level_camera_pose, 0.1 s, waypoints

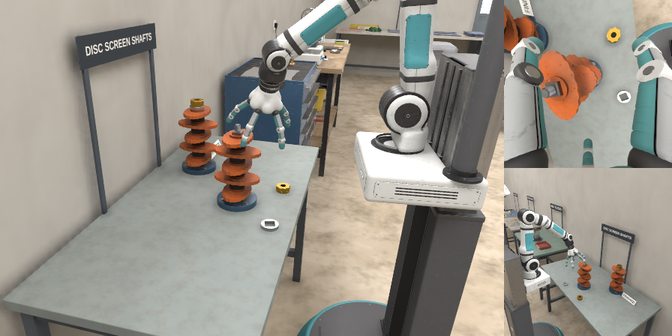R 34 416 1234, -14 94 32, 11 33 -94, 158, tips 0 -99 142, 94 -31 142, 58 80 142, -58 80 142, -94 -31 142. Base. Camera 703, 1 41 91, 100 -2 0
R508604558486594532511533406158t500500500i500500500m500500500r500500500l500500500 B500500500

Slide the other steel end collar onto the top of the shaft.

R516614542480594527539533414151t500512505i483505505m490486505r510485505l516505505
